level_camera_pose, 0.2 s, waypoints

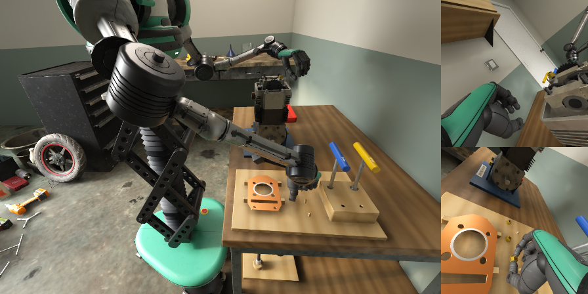R 195 451 461, 2 100 4, 49 -4 87, 3, tips 17 33 106, 18 59 108, 6 44 68, -10 41 60, -22 40 55. L 302 201 878, 27 81 -52, -35 59 73, 16, tips 15 -31 124, 21 -62 125, 4 -62 125, -12 -63 122, -28 -65 109. Base. Camera 1242, -3 51 86, 100 6 0
R549613365502600504549496587003t500500500i500500500m500500500r500500500l500500500 L576550470527581448465559573016t500500500i500500500m500500500r500500500l500500500 B500500500

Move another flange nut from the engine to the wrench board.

R549617365502600503548496587000t500501498i501496499
